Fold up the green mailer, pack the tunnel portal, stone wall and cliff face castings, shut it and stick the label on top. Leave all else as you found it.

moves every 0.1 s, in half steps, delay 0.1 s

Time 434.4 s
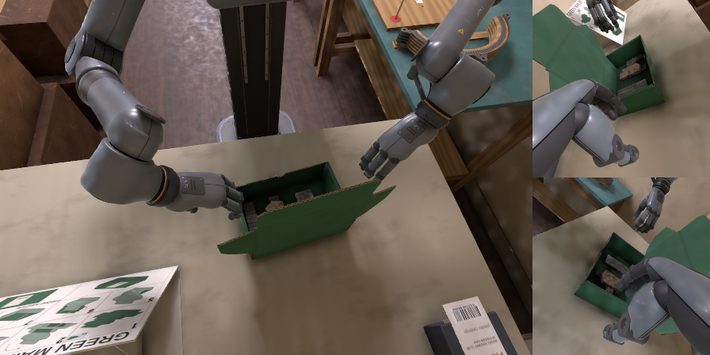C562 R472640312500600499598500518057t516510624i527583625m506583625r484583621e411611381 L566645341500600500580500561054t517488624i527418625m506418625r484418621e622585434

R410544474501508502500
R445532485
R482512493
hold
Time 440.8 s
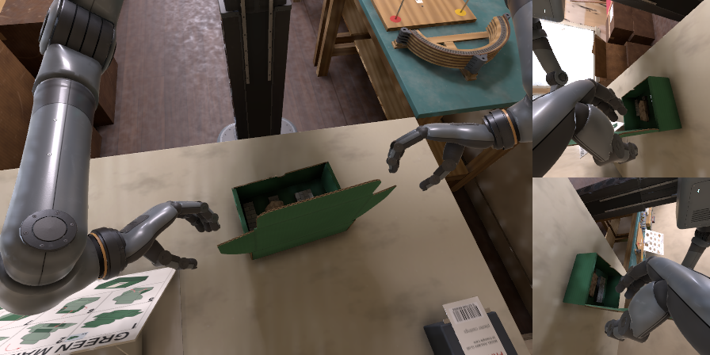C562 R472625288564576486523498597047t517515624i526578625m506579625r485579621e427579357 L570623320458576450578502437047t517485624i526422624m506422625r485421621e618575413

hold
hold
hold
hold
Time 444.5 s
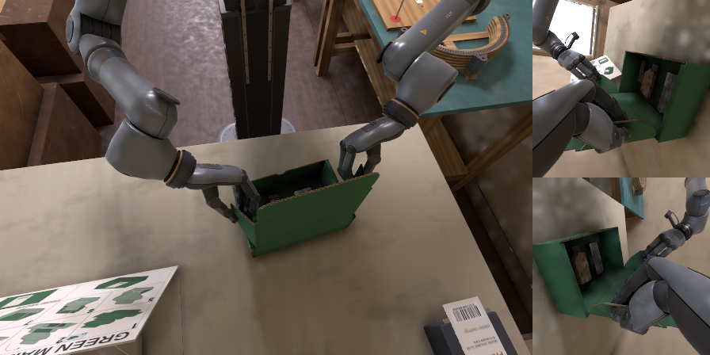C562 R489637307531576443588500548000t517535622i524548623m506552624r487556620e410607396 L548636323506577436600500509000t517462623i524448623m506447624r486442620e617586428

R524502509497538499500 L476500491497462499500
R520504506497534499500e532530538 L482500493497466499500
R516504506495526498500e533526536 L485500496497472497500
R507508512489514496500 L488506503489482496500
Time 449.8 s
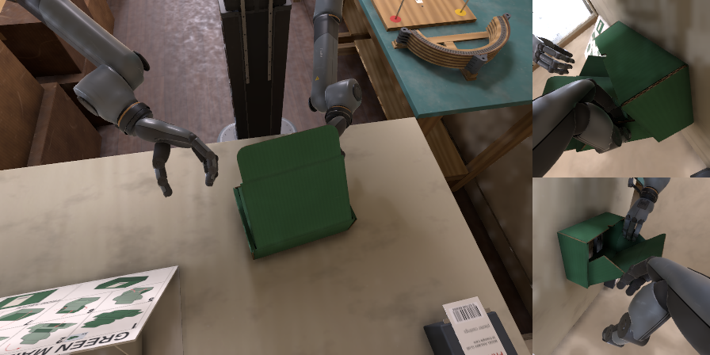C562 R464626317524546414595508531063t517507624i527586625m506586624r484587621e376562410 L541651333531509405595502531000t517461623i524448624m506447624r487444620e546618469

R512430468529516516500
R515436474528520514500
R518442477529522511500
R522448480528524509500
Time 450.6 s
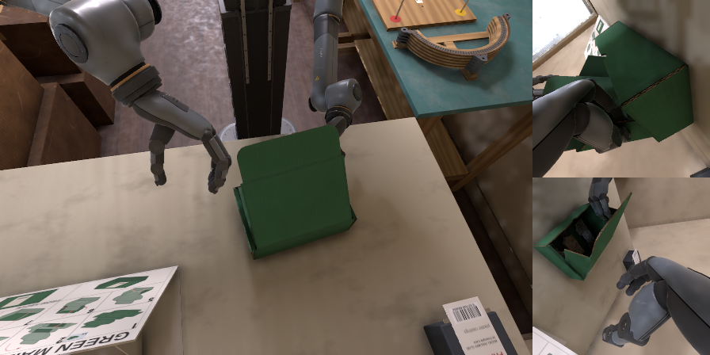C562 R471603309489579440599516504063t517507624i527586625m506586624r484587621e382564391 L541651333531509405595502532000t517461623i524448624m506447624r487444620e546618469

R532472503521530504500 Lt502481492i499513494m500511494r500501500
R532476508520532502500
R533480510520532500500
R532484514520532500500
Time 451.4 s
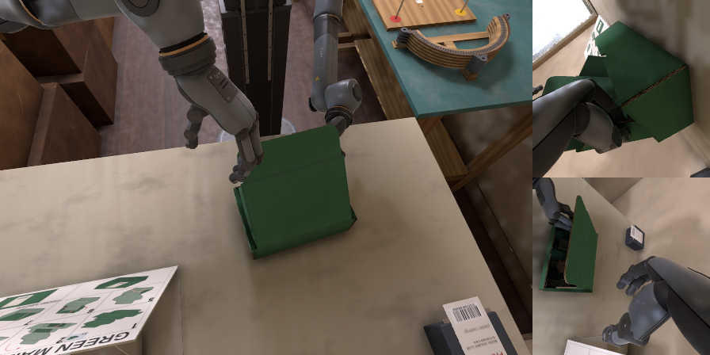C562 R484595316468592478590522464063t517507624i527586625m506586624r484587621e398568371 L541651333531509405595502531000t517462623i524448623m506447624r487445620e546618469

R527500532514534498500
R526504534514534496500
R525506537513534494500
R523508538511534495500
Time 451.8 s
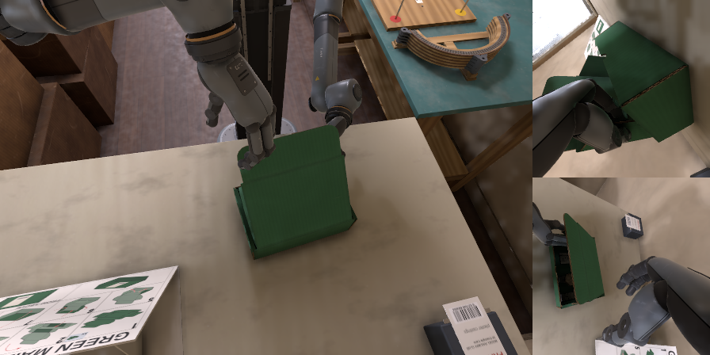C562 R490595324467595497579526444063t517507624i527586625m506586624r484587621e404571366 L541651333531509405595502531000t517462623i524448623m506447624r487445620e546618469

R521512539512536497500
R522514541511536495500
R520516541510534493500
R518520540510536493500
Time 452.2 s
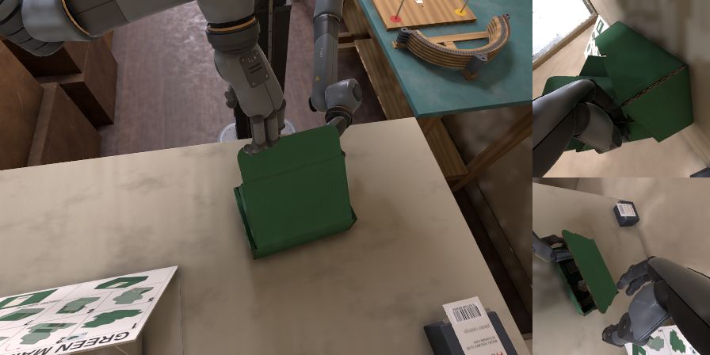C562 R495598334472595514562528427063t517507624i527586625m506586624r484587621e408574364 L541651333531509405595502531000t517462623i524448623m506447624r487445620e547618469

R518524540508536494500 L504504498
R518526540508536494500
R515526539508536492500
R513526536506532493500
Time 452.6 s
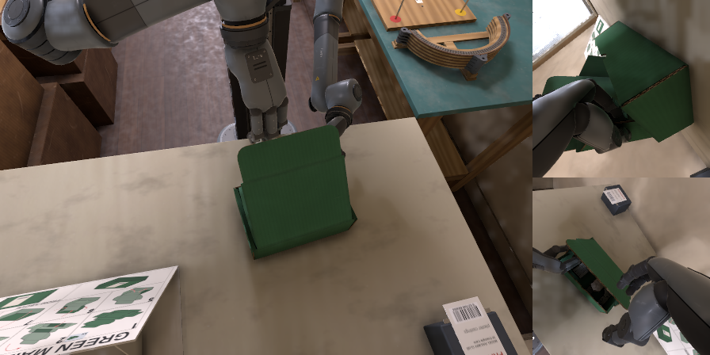C562 R499603343483595526542531415063t517507624i527586625m506586624r484587621e411580365 L541651333531509405595502531000t517462623i524448623m506447624r487445620e547618469

R510522528505526496500
R507514516502516499500
hold
R502500499500500500500
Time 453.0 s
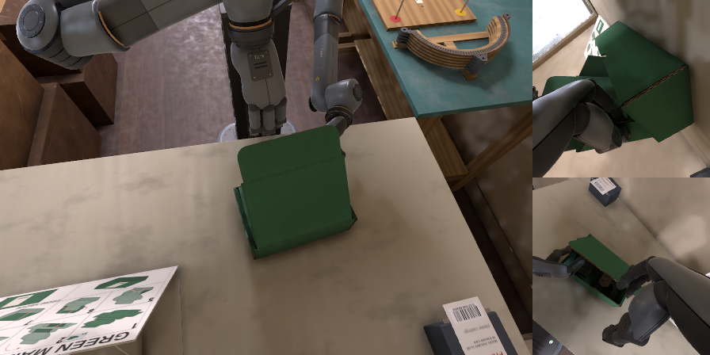C562 R501607348490595531528532410063t517507624i527586625m506586624r484587621e413585367 L541651333531509405595502531000t517462623i524448623m506447624r487445620e547618469

hold
R499502498
R502512499
R504524500502498499500
R505530502
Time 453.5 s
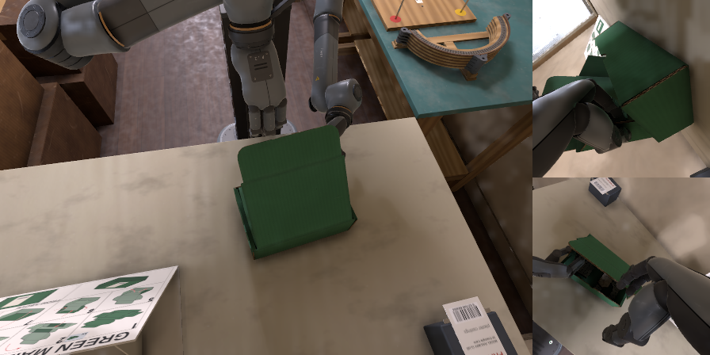C562 R501608348490595531528532410063t517507624i527586625m506586624r484587621e413585367 L541651333531509405595502531000t517462623i524449623m506447624r487445620e547618469

R503532503
R500530509
R496526515
R494528516
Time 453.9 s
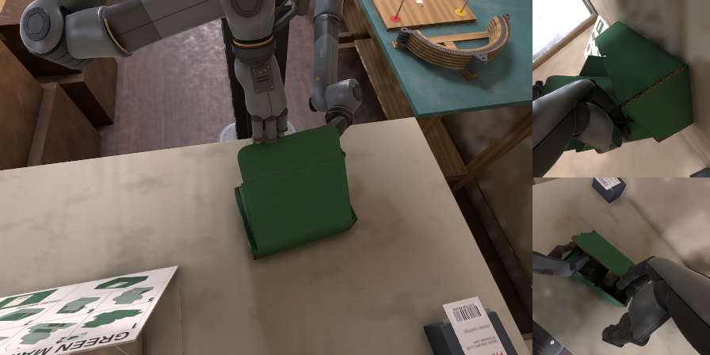C562 R502614349490594531529533410062t517507624i527586625m506584624r484587621e412587370 L541651333531509405595502532000t517462623i524448623m506447624r487445620e547618469

R495528513m500503501
R497518508500500500500
Rm500505501
hold
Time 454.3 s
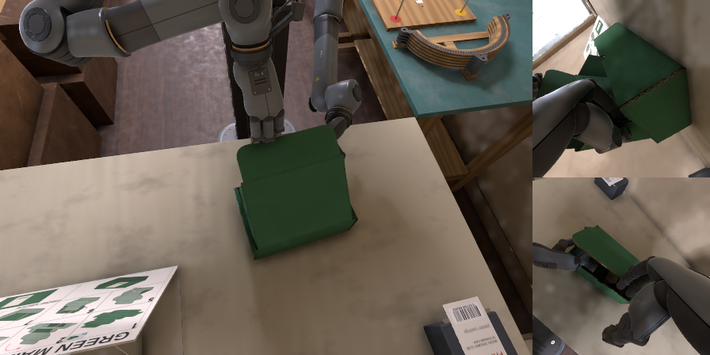C562 R501619352490595530529532410062t517507624i527586625m506584625r484587621e410588372 L541652333531509406595502532000t517462623i524448623m506447624r487445620e547618469

Rm500505500
Rm500506500 Lt501486495i499510495m500508495r500501500
Lt500495499i500503499m500503499r500501500
Lt500501500i500499500m500499500r500499500
Rm500506500 Lt500501500i500499500m500499500r500498500
Lt500502500i500498500m500498500r500497500
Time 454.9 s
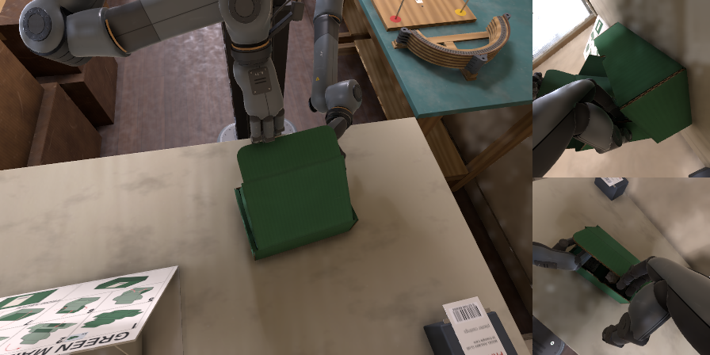C562 R501619353490595530530532410062t517507624i527586625m506585624r484587621e410588372 L541652333532509406595502532001t517464623i524447624m506446625r487444620e547618469

Lt500502500i500498500m500498500r500497500
Rm500505501 Lt500505500i501494500m500493500r499494500
Lt500511500i501488501m500488500r499490501
Lt500515500i502483501m500487500r499486501
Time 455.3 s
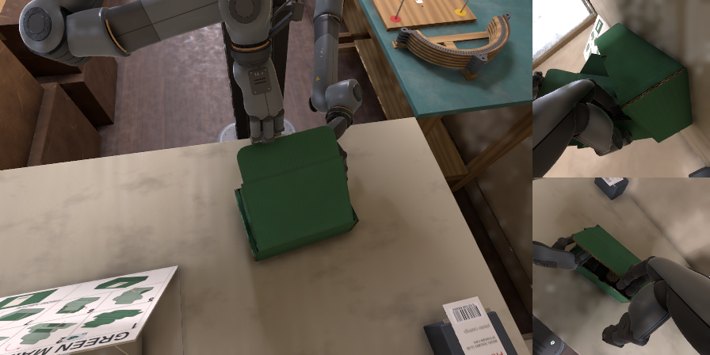C562 R501619353490595530529532410063t517507624i527586625m506587625r484587621e410588372 L541651333532509406595502532010t517467623i524442624m506441624r486439620e547618469

Lt499518500i502481501m500486500r499483501
Lt499518500i502482500m500484500r498481500
Lt500519500i502482500m500482500r499484501
Lt500518500i502482500m500480500r498481500
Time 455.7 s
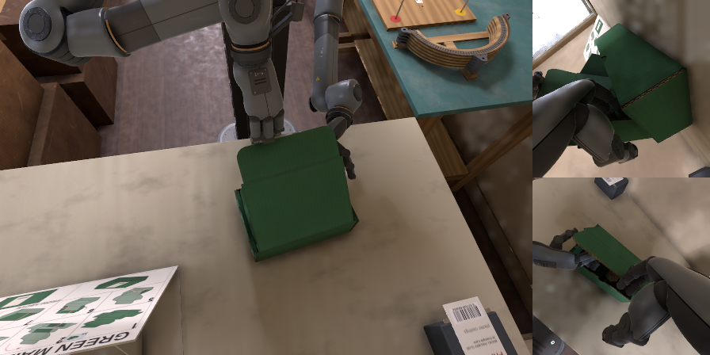C562 R501619353490595530529532410063t517507624i527586625m506587625r484587621e410588372 L541651333532509406595502532052t517488624i527419625m506421625r484417621e547618469

Lt500517500i502483500m500480500r498481500
Lr499488499
Lr500496499
Rm500503500 Li500499500
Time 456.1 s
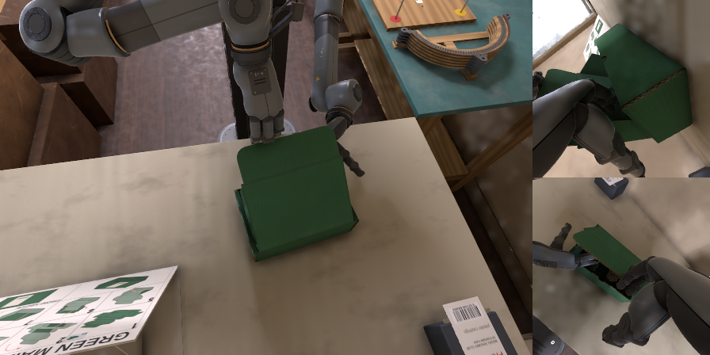C562 R501619353490595531529532410063t517507624i527586625m506587625r484587621e410588372 L541651333532509406595502532092t516508623i529399625m506399625r482398621e547618469

hold
L499502503
L496508515495500498500e490494511
Rm500503500 L490514533491500495500e484490522
L488510558493502494500e482480545
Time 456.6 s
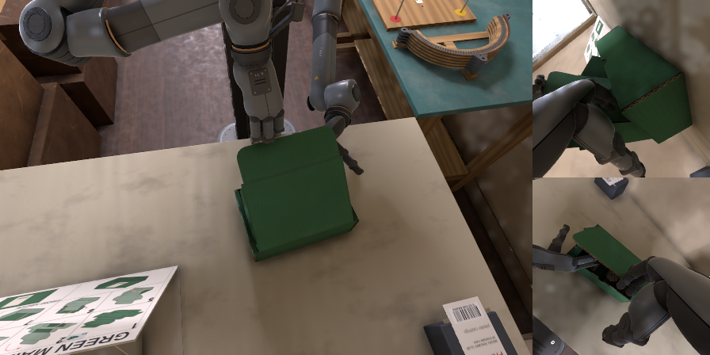C562 R501619353490595531529532410063t517507624i527586625m506586625r484587621e410588372 L541652335532506405595501532093t516508623i529398625m506399625r482398621e546617470

L494500577498504496500e498472564
Rm500503500 L524494570e527474562
L557492551e544482546
L581484535504500498500e558484538
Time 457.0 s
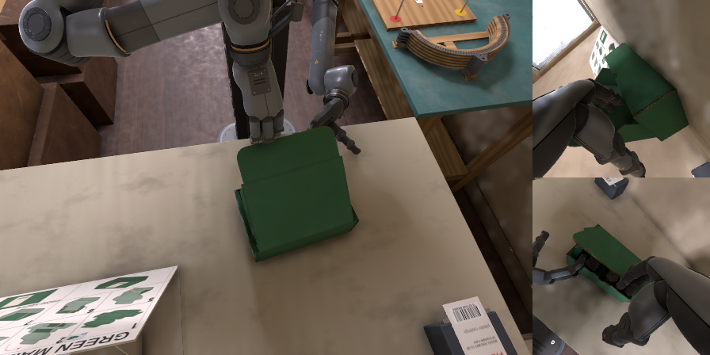C562 R500619353490595531529532410063t517507624i527586625m506587625r484587621e410588372 L543652350530504405595500530093t517508623i529398625m506398625r482398621e546612482

L587474525511498500500e572480534
L580458509522496501500
L564444492531492502500
L544442472534488503500
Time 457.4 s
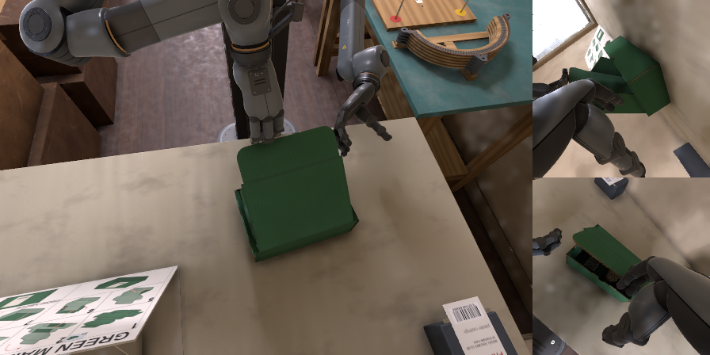C562 R500619353490595531529532410063t517507624i527586625m506587624r484587621e410588372 L561645354532516407595496532093t517508623i529398625m506398625r482398621e564608489

Rm500502500 L528446455535486504500
L517452444533484505500
L513460440533482505500e633448376
Rm500502500 L501468436533480505500
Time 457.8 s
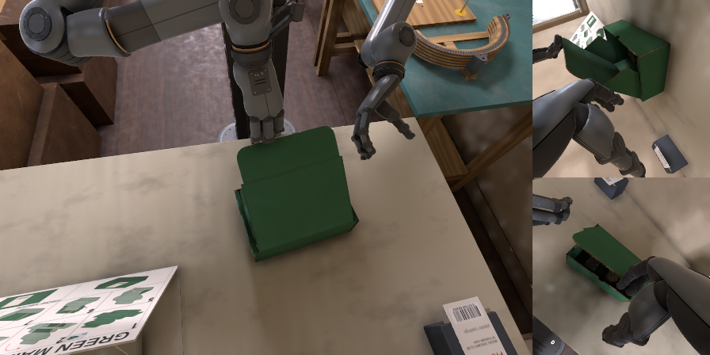C562 R501619352490595531529532410063t517507624i527586625m506586624r484587621e410588372 L568634344541539418591490541093t517508623i529398625m506398625r482398621e601598475

L488474433533480505500
L478480431531478506500
L471484430531478506500
L465490435531480506500
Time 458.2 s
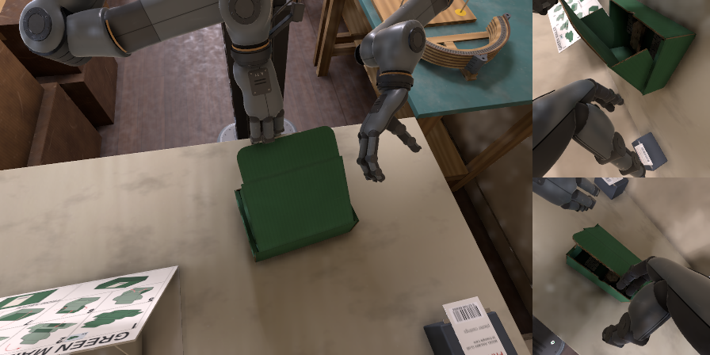C562 R501619352490595531529532410063t517507624i527586625m506586624r484587621e410588372 L565630330551559437584482552093t517508623i529398625m506398625r482398621e613594446

Rm500502501 L462496438531480506500
L459502441531478506500
L456508445529478507500
L453514453529478507500
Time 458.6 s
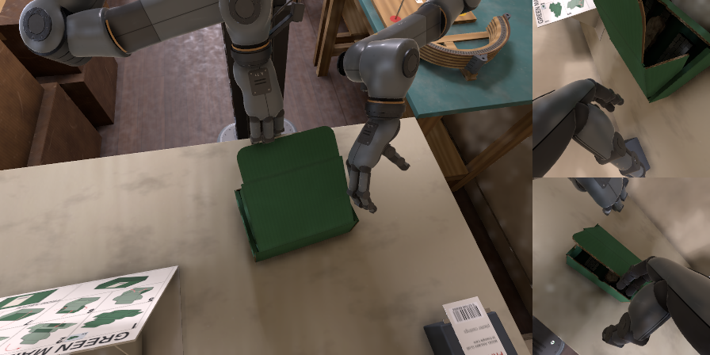C562 R501619352490595531529532410063t517507624i527586625m506586625r484587621e410588372 L557630317557573462575472560093t517508623i529398625m506398625r482398621e605598420

L452518455529478507500
L451520458529478507500
L451524463529478507500
L450528465527476508500
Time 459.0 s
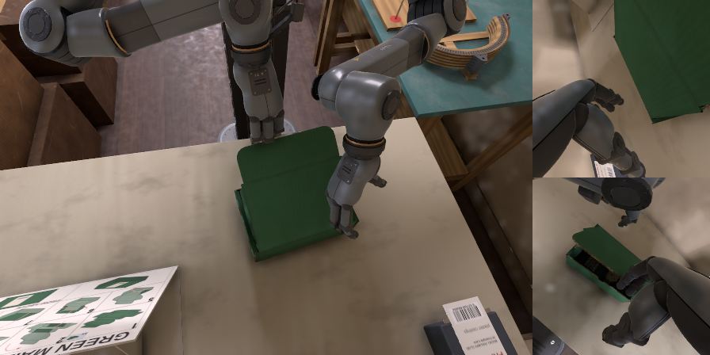C562 R501619352490595531529532410063t517507624i527586625m506586625r484587621e410588372 L546634309558581490566461565093t517508623i529398625m506398625r482398621e589598400

L448532466526476508500
L446534467526476508500
Rm500502500 L447534469524476509500e424462446
L451536473522478510500
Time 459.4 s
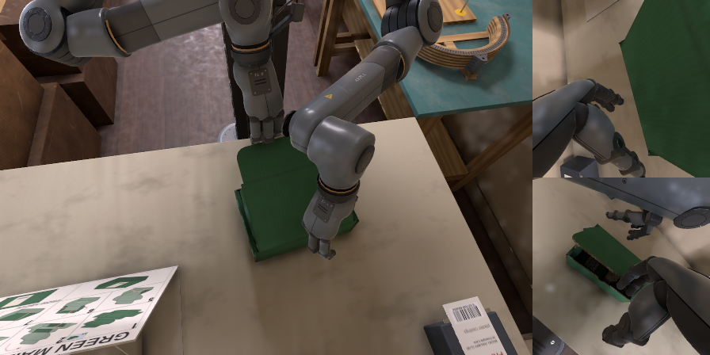C562 R501619352490595531529532410063t517507624i527586625m506586625r484587621e410588372 L534641303552584518556451567093t517508623i529398625m506398625r482398621e571594387

L461540480517482508500
L474540500509490505500
Rm500503500 L488534518
L496524521
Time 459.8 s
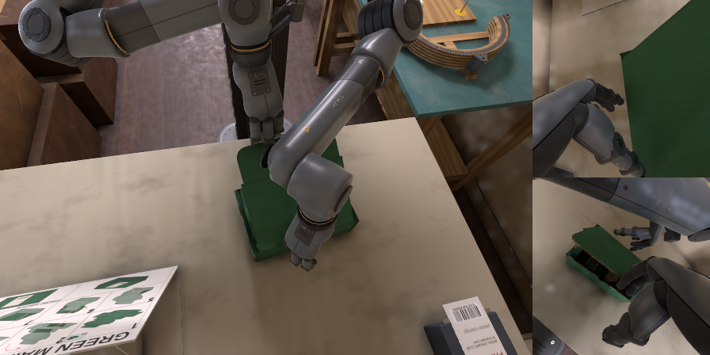C562 R500619352490595531529532410063t517507624i527586625m506586625r484587621e410588372 L526649301545583532551446567093t517508623i529398625m506398625r482398621e557587380

Rm500503499 L498510516
L499506512
hold
Rm500505501 Li500502500
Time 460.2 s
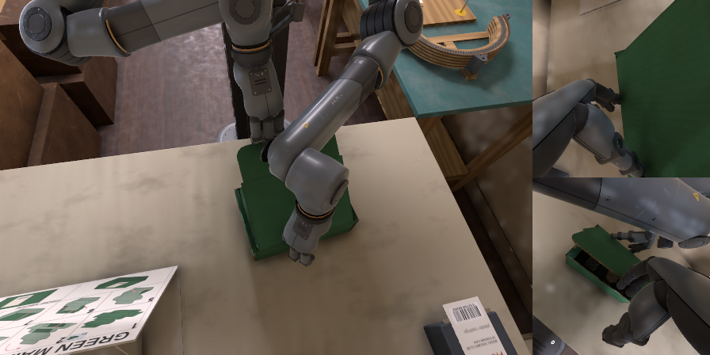C562 R501619352490595531529532410062t517507624i527586625m506584624r484587621e410588372 L526651303545584531551448569094t517508623i529397625m506398625r482398621e559591382

Rm500506501
R500506500499500498500 Li500502500
R498522510489500496500m500506501 L502504504503500501500i500503500
R494540520477500493500m500507501 L503504501501500502500i500503501
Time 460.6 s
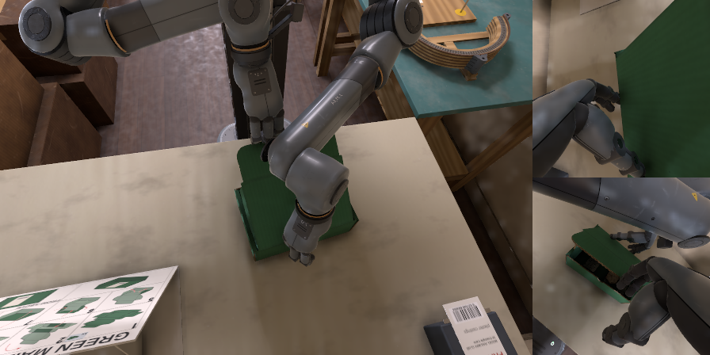C562 R501620353491595529529530409061t517507624i527586625m506583624r484587621e409588373 L526651303544584531550448569094t517508623i529397624m506398625r482398621e559591382

R493552525469500489500m500509501e468534562 L503502501500500500500
R494560522467500488500e470538572 L504502500500498500500
R497562514470500491500m500511501 L504502500499498503500i500503501
R499562503475500493500m500512501 L504504500499498503500
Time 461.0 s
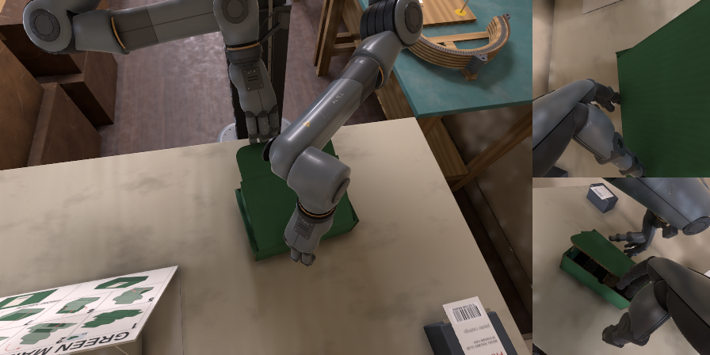C562 R499632358499600503530503405061t517507624i527586625m506582624r484587621e402595387 L526651303543585530549450571094t517508623i529397624m506398625r482398621e561592383

R500560496480500494500m500513501 Li500505502
R501558488482498493500m500515501 L500504504501500502500
R504556479484498494500m500517500 L497506508499502503500i499509503
R507552471484500494500i500503500m500520500 L495506509500502504500i499511503
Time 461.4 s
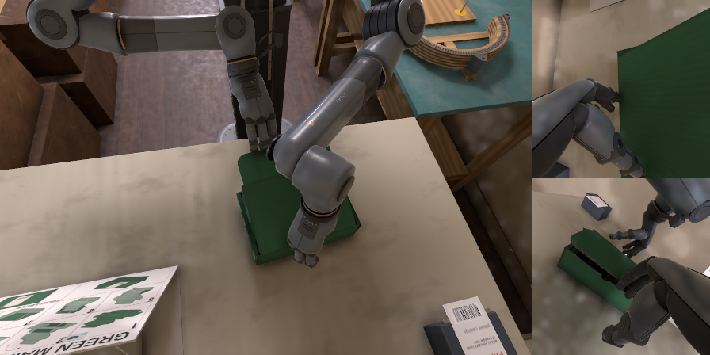C562 R500642357503599490530489405058t517507624i527584625m506579624r484585621e400596392 L527651302541586530547452574096t517508623i529393623m506398625r482398621e561592383

R510546467484500494500m500519500 L497506508i499511503
R510542467484498494500e508506499
R508542468477500493500e508508503
R509542470470500491500m500505500e511516510 L501502506501502502500
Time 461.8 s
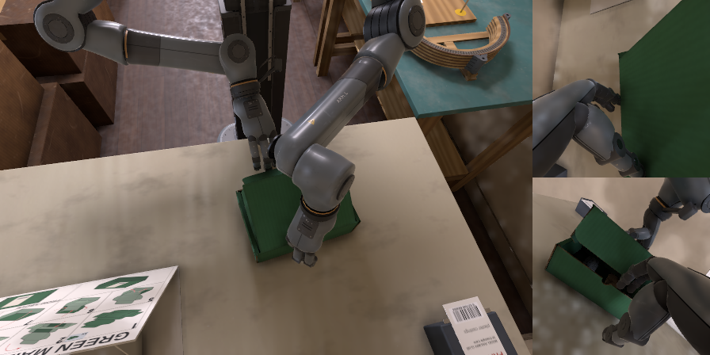C562 R502652350508597477530475408067t517507624i527587625m506594625r484587621e401598394 L526652303540587529548453574094t516510623i528400625m506398625r482398621e562594384

R508532473479500492500m500502500e511512504 L501502506499500503500t501498501
R508516473492500497500m500499500
R506504480i500499500m500496500 Lt501497501
R503502492m500496500 Li500504501
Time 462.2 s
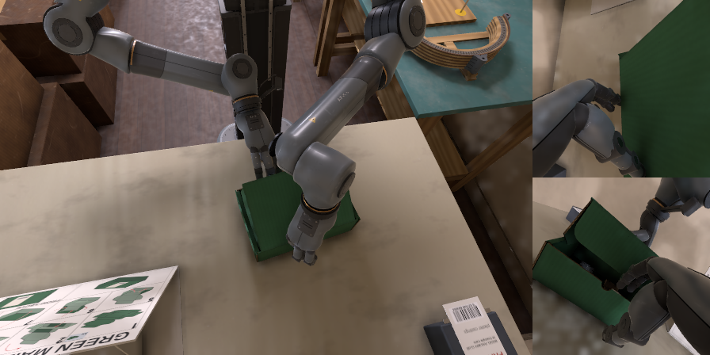C562 R504657344511593464528462412067t517507624i527587625m506594625r484587621e403601395 L526652304539587529548454575094t516510623i528400625m506398625r482398621e563594385

Rm500496500 Lt501497501
Rm500496500 Li500503500
Rm500497500 Lt502497501
Rm500498500 Li500502500
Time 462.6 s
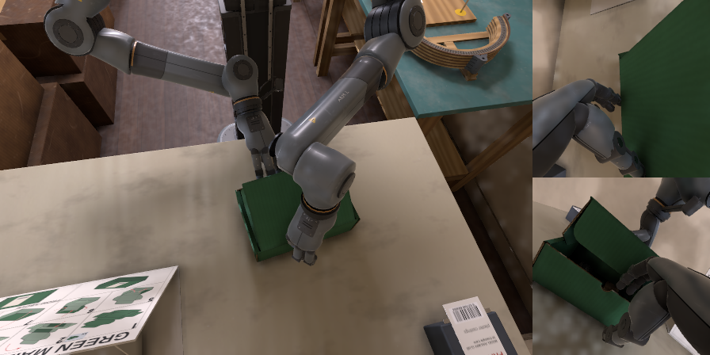C562 R504657344511593464528463412064t517507624i527586625m506588625r484587621e404601394 L526652304539587529548454574093t516509623i528400625m506398625r482398621e563594385

Rm500499500
R500502500500498500500 L501502502498500501500i500502501
R503502497500496500500 L507504506496496502500
R506506493500496500500 L512506508497494503500t501496501i500501501
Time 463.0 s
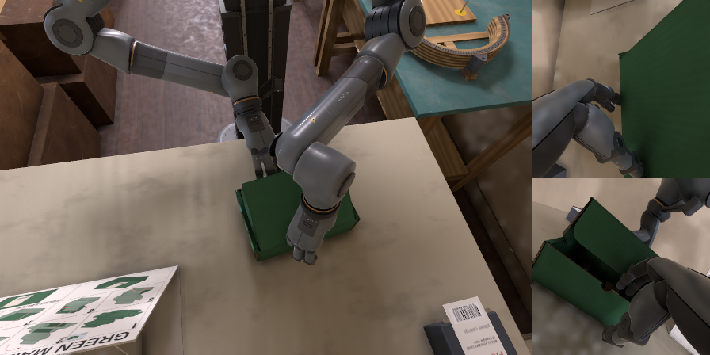C562 R504657344512593464529462412062t517507624i527586625m506585625r484587621e404601394 L527652304539588529548454575093t517509623i528400625m506398625r482398621e563594385

R506518493 L510506509495492504500e524512516
R505528496 L508508508492492506500t502497501e530512518
R501522497m500503500 L506510508488494507500
L504510509487494506500i500502500
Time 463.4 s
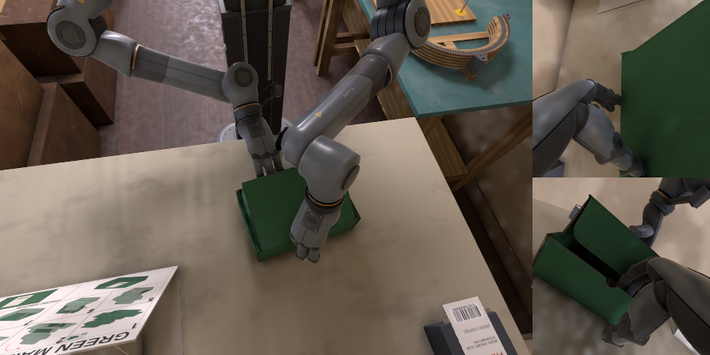C562 R504662343512593464530462412062t517507624i527586625m506584625r484587621e405602394 L527652305533591525545461580093t516508623i528399625m506398625r482398621e568597389

R500494500m500504500 L503510507491494504500
R501482502 L503510507495496504500t503497501
R498474505m500505500 Li500498499
R495470513 L504510505496498502500t505495502i500497498
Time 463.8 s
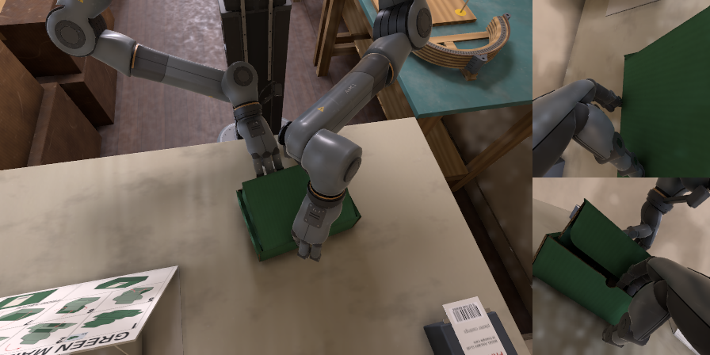C562 R504660344512593465530463412062t517507624i527586625m506584624r484587621e404602394 L527653305531592523544465583093t515510623i528402626m506398625r482398621e570599391

R489470529500498500500m500505500 L505510507493496503500t504497501i500496499r500501500
R481466541m500505500 L506512508489494505500t502493502i500498499m500502500r500505500
R466446537e457466512 L506516508484492507500t502489503i500501500m500503500
R454432529m500499500e449450509 L506520508478492510500t502499501i500498499m500499500r500498500
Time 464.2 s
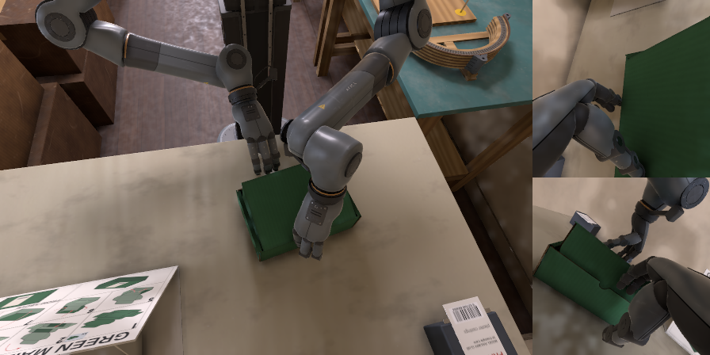C562 R501653350513593465531462413064t517507624i527586625m506589624r484587621e400599397 L528654306529594519542470586093t515509623i528401626m506399625r483401621e571600393

R465450515m500497500 L505522507478492510500m500498500
R486480504 L504520505482494508500
Lt502498501
hold
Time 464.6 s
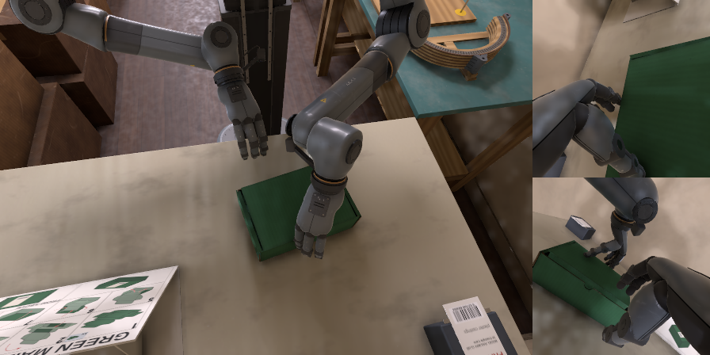C562 R495644353513593465531462413063t517507624i527586625m506587624r484587621e392592399 L528656306522597508539484591096t515511622i529399625m506398625r482398621e575605400

Lt504496502
Lt504495502
L506506504
L513470505t505494502
L520436506
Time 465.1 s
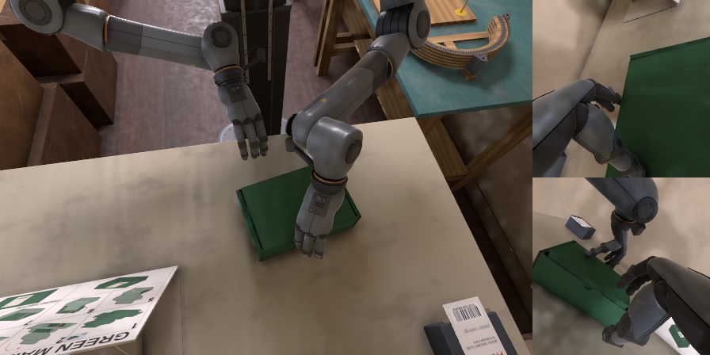C562 R495644353512593465531462413063t517507624i527586625m506587624r484587621e392592399 L528656306522597508539483591095t515510623i529399625m506398625r482398621e575605400

L515446504496500502500t501499500
L506480504t498502499
Lt498503499
hold
